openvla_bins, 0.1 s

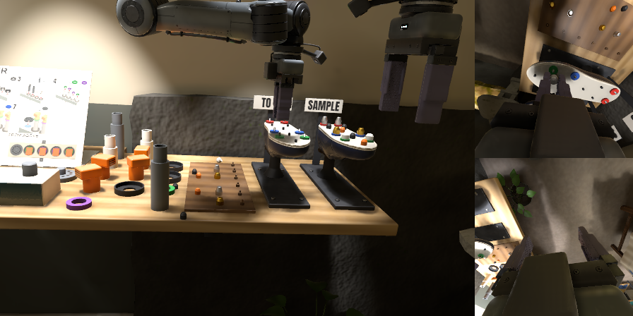R 241 -71 521, -6 96 27, 8 28 -96, 94. L 101 -103 853, -6 96 28, -22 -29 93, 17. Base. Camera 345, 6 -96 -27

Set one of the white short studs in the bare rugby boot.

128 128 128 128 128 128 255 128 128 128 128 126 128 27 128 128 128
